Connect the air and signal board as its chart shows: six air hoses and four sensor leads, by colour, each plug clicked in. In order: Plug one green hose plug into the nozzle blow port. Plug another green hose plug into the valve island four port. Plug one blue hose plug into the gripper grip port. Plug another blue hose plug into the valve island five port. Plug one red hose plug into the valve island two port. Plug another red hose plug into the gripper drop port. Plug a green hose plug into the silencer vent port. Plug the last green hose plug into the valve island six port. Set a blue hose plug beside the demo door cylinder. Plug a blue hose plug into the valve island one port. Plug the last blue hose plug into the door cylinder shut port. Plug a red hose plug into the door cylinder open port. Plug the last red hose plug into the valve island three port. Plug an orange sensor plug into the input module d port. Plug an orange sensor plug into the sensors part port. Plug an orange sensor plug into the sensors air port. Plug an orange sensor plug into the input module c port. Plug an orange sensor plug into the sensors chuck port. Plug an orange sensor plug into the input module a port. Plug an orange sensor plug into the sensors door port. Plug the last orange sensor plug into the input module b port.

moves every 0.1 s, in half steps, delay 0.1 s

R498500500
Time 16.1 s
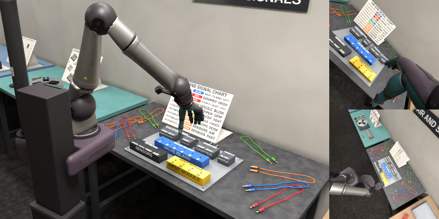C524 R525649546500600500551500586096t515488623i521606624m504606625r487607622l472604602e450538509

Rm500498500
Ri498500500m500481499r500489501l500498501
Ri496500500m500456485r500458494l502476507
Ri495500500m502446462r502437467l506446496
Rm502460457r503451448l507440468
Ri498500500m502484470l505463455
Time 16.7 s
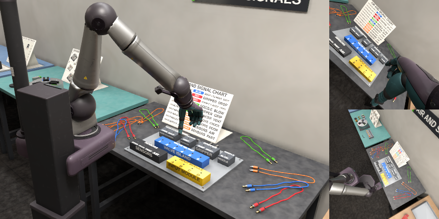C524 R524649546500600500551500586076t515488623i517605624m505552598r489549601l476561605e450538509

Rl501490466
Rm500499494l500500486
Rm500500496r500500498l500502495
R500504500m500500497r500501496l500501497
R500518500e502518500
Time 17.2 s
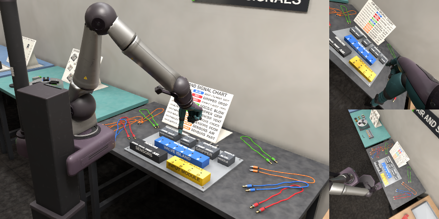C524 R524649546500600500551500586072t515488623i515606624m506544575r490540569l479539561e450538509

R500538500r500500498e502536498
R498554498r500500499e502552498
R498560498e504556497
R498556500e502554500
R498542500e493550505
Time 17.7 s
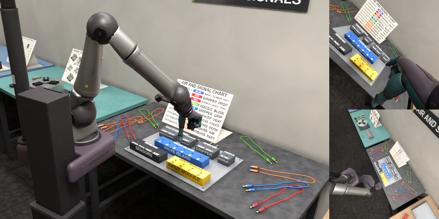C524 R525658546500600500551500586072t515488623i515606624m506544575r490540566l478539560e451545508

R498524500
hold
hold
hold
B501499500
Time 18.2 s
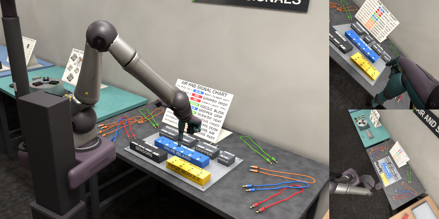C524 R524662546500600500551500586072t515488623i515606624m506544575r490540566l478539560e450551509

B505496498
B512489494
B520481490
B527473486
B533466483
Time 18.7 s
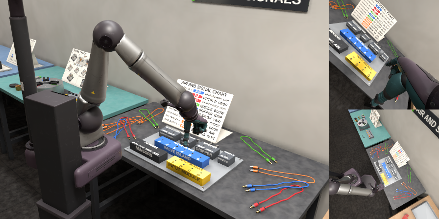C524 R533662546500600500552500585072t515488623i515606624m506544575r490540566l478539560e456551510

B539461481
B543458479
B545456477
B547454476
B547453476
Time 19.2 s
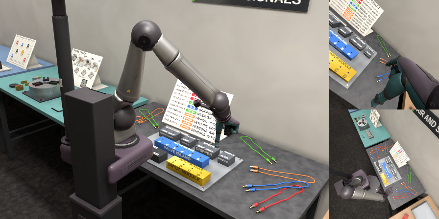C524 R566662544500600500559500581072t515488623i515606624m506544575r490540566l478539560e485551514

B545455477
B542458478
B539462480
B534467483
B528473486
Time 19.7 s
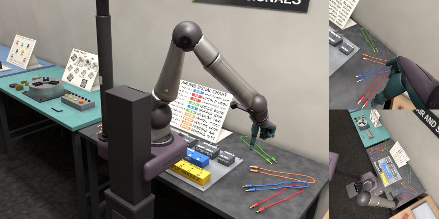C524 R601662539500600500565500576072t515488623i515606624m506544575r490540566l478539560e517551516

B520480490
B513488494
B505495497
hold
hold
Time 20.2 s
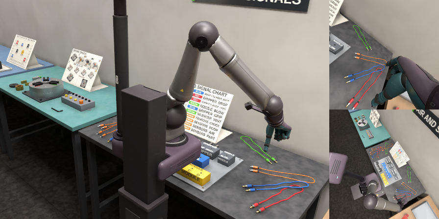C524 R612662537500600500568500574072t515488623i515606624m506544575r490540566l478539560e530551517

hold
hold
hold
hold
hold
R502508514497502496500t500511502i500489502
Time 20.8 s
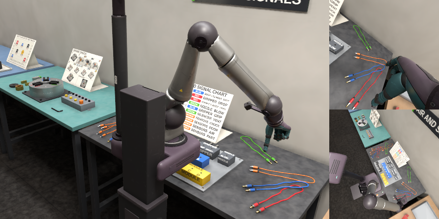C524 R611662537500600500568500574072t515488623i515606624m506544575r490540566l478539560e531551516

R509518533493506493500t500512501
R518530562488510488500t500514501i500487501
R525538585483514482500t500510500i500489500
R530542605481516481500t500511500i500490500
R531540613479516479500t500511500i500490500
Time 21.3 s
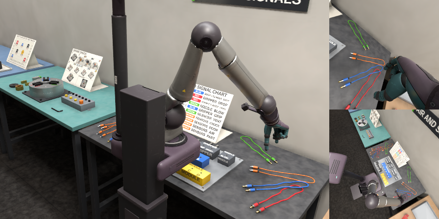C524 R615668547507599493572500570045t515505625i515587626m506544574r490540566l478539560e534552518

R533538612479516479500t500510500i500490500
R533536610479514481500t500510500i500489500e561514598
R533538610479516481500t500509500i500488500
R536540614477516481500t500509500i500494500
R536542618475518482500t500505500i500496500
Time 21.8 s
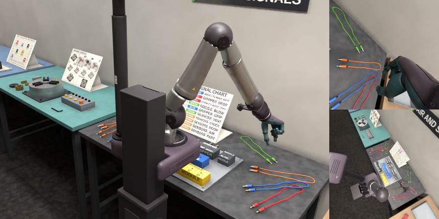C524 R623676570518596476579500561021t515521625i515570626m506544574r490540566l478539560e547555534

R537542622473518482500t501509498i501487497m500500499r500500499l501500499e567554619
R537538624473518482500t500503499i500497499m501500500r499500500l501500500
R537532626473518482500t501510497i501490497m500500499r500500499l500500499
R535538622473516482500t499499501i499504501m500500501r500500501l500500501
R531554613473516484500t500504499i500495499m500500499r500500499l500500499
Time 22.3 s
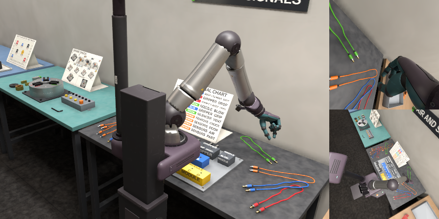C524 R633684595525586456587500550006t516531623i516560624m506544574r490540566l479539559e560566558

R527578597476514488500t499496501i499506501m500500501r500500501l501500500
R524598577480512489500i499504501
R517608556484508490500
R510608537489506494500
R505598519493504495500
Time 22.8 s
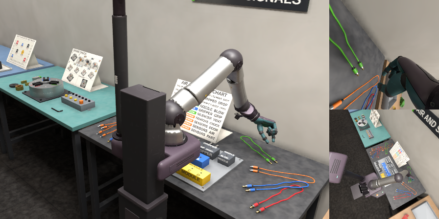C524 R638702612526576441591501541012t515528624i515566625m506544575r490540567l479539559e570588581

R501584508
R500566500
R500550498
R500532498
hold
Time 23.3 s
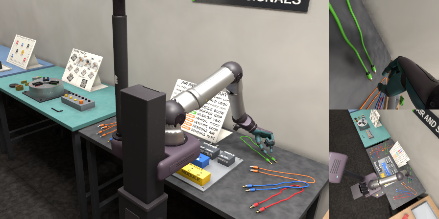C524 R639717614527574438592500540012t515528624i515566625m506544575r490540567l479539559e573604589

R500506498
hold
hold
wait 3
R498496498
R497496496
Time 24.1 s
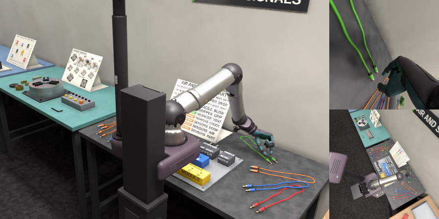C524 R639719614527574439592500540012t515528624i515566625m506544575r490540567l479539559e574606590

hold
hold
hold
R502512500493504497500i500499500r500500499
R505526503487508494500t501504500i501494499m500500499l500500499
R505540505478512491500t500499501i500499500l499500500
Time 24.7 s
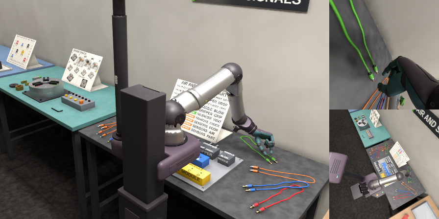C524 R639719614527574438592500540012t515528624i515566625m506544575r490540566l479539559e574606590

R503544506476514491500t501505499i501495499
R500542502481510493500t500499500i500502500l500500501
R500536500
R500526498i499503501
R500518498
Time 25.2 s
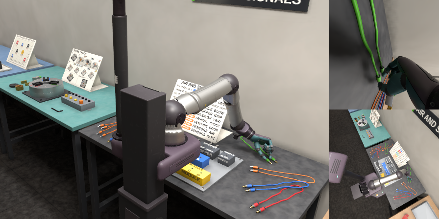C524 R640727614525563427595500532009t515529624i516563625m507544574r490540566l478539560e573621596

hold
hold
hold
hold
Rt500505500i501494500
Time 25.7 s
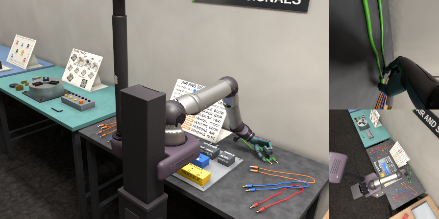C524 R640730614525563426595500533011t515528624i515564626m507544574r490540566l479539560e572623597

hold
Ri501493499
Rt500504500i501493499
Rt500503499l500500499
Rt501510497i502489497m500500498r500500498l500500498
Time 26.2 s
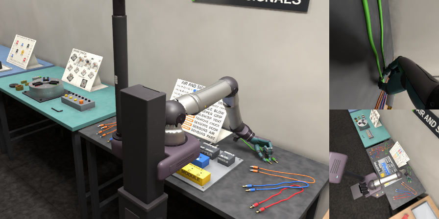C524 R640730614525563426595500533004t515532625i516559626m507544574r490540566l479539560e573623597

Rt502517494i503484493m500500497r500500497l501500497
Ri503483493m500500497r500500497
Rt501518494i502482493m500500497r500500497l501501497
Ri502482493m500500497r500500497
Rt501515496i502485495m500500497r500500497l500500498
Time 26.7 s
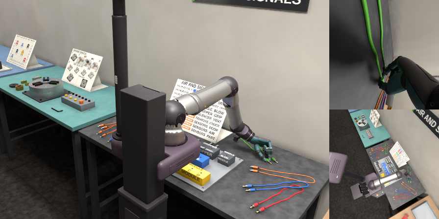C524 R640730614525563426595500533002t515533624i516558626m507544570r490540562l479539556e572623597

Rt502510498i502490497m500500497r500500497l500500498
Rt501508498i501492497m500500497l500500498
Rm500500497r500501498l500501498
R500496498t501510497i502490497
R500480498t502515495i503485495m500501498l500501499
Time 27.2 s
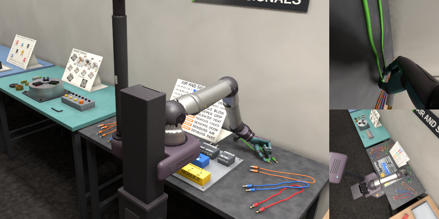C524 R640730614525563426595500533003t515533625i516558626m507544565r490540558l479540553e572623597

R497456496t502516494i503484494r499501499l500501499
R485424494500504500500t502516495i502483494
R468402491500508500500m500500499r500501499
R447392486500514500500
R428392481500520500500t502520493i503480492r500501499
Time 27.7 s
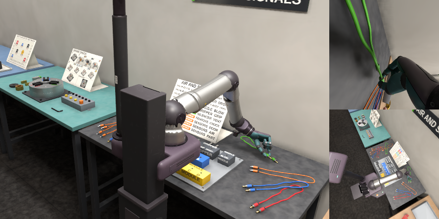C524 R638719614524563426595500531003t515533624i516558626m507545563r490542557l478542552e572614596

R415394476500524500500t502523491i504477490
R405400474500526500500t503526489i505474488
R395420472500528500500t504529488i506471486
R384444469498532500500t504531486i505468483
R376470466498536500500t504533485i506467482r500501500
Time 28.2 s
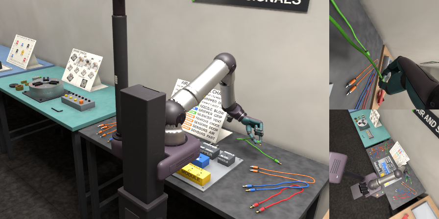C524 R620698609513563424599499516002t515534624i516557626m507545563r490542556l478542551e565593592

R371486465498538502500
R367494466498538502500
R369498463500536502500
R373498465506530499500
R386498467514524498500
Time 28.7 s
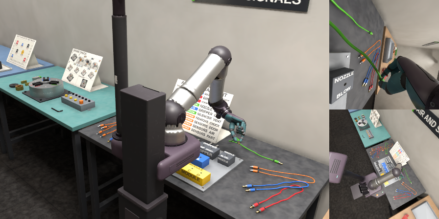C524 R592694603493563423600500491002t515534624i516557626m507545563r490543556l478542551e560587592

R419496474528516496500
R453496481538510494500
R482494489543506493500
R495494493545504491500t505530486i505470484l500500499
R504494497547504491500t504523491i504477490m500500499r500500499
